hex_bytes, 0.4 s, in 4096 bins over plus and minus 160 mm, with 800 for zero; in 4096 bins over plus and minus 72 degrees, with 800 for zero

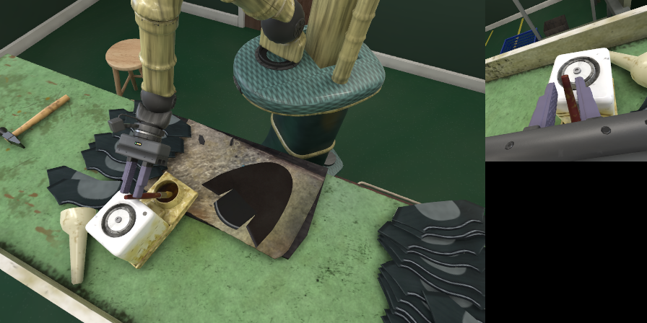R -253 568 295, -26 49 -83, -92 13 37, 26. Camera 758, 0 84 55, 100 0 0

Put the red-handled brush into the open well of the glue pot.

7FA7FD7C2800800800C40
